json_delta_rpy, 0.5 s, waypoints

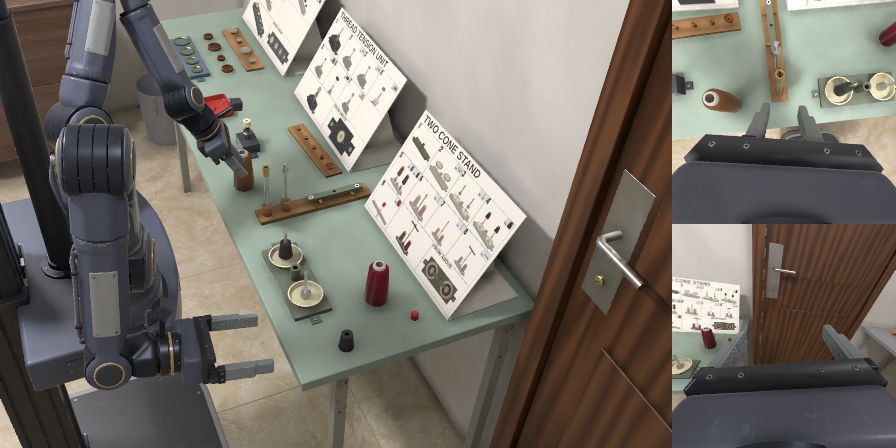R 226 -446 362, 99 -13 -11, -10 -97 24, 110. L 397 209 181, 50 -10 -86, -18 -98 1, 40. Base. Camera 15 -1174 1302, 31 67 -67, 92 -39 4

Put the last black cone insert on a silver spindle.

{"right": {"position": {"x": 0.4, "y": 0.4, "z": 0.1}}, "left": {"position": {"x": 57.6, "y": 131.0, "z": 3.5}, "rotation": {"roll": 0.5, "pitch": 0.4, "yaw": 12.7}}, "base": {"forward": 0.1, "left": -0.2, "turn_left": 0.0}}
